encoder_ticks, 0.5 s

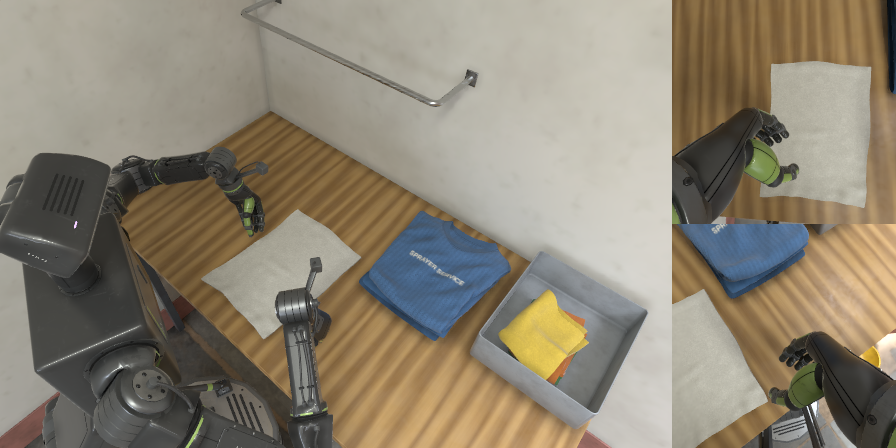R joints 47 37 -51 126 58 -101 119, 381 -73 942, -21 61 -76, 65 -50 -58, 44, tips 15 18 124, 21 76 126, 4 77 126, -13 77 122, -28 79 110. L joints 27 57 -23 124 68 -98 100, 385 240 938, -18 -62 -77, -55 -58 60, 44, tips 15 -17 124, 21 -76 126, 4 -76 126, -13 -77 122, -28 -79 109. Torso joints 436. Base. Camera 202 -584 1924, 30 57 -76, 88 -47 0
2587,2472,1468,3484,2709,901,3403,44,15,18,124,21,76,126,4,77,126,-13,77,122,-28,79,110,2352,2702,1791,3455,2817,933,3184,44,15,-17,124,21,-76,126,4,-76,126,-13,-77,122,-28,-79,109,436,0,0,2048

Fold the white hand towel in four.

2656,2421,1388,3473,2661,874,3285,46,15,17,124,21,78,126,4,78,126,-13,78,122,-27,80,110,2415,2690,1730,3449,2747,919,3051,45,15,-17,124,21,-77,126,4,-77,126,-13,-78,122,-28,-80,109,437,0,0,2048
